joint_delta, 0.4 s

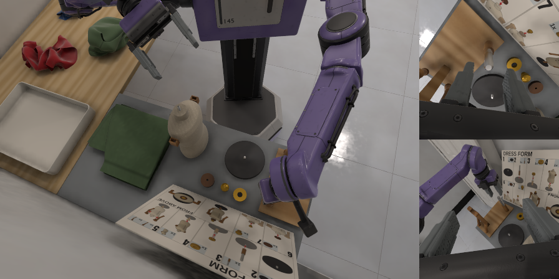R joints 151 92 69 144 81 57 30, 415 -170 1183, 73 58 -36, 49 -81 -32, 94. L joints 101 -5 65 27 83 107 6, 660 58 937, 0 0 -100, 21 -98 0, 44. Torso joints 684. Base. Camera 757 -38 1559, -38 -12 -92, -3 99 -12

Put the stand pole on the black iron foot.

R500500500500500499500500 L491501500502499489510500 B500500500
